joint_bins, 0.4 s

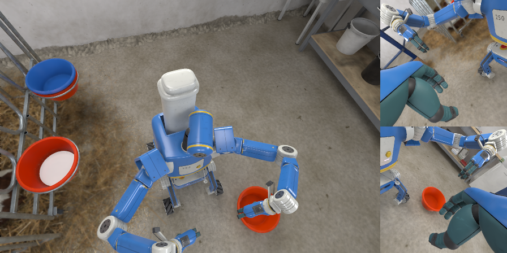R joints 72 67 -26 105 123 -94 -24, 445 -152 647, 0 0 -100, 0 100 0, 44, tips 15 17 124, 21 76 125, 4 76 125. L joints 80 75 -39 106 130 -86 -30, 445 153 647, 0 0 -100, 0 100 0, 44, tips 15 -17 124, 21 -76 125, 4 -76 126. Torso joints 21. Base. Camera 390 -167 1640, -41 20 -89, 35 94 5

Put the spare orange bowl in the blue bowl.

128 128 128 128 128 128 128 117 128 128 128 128 128 128 128 128 128 128 128 128 128 128 128 128 116 128 128 128 128 128 128 128 128 128 128 147 192 167
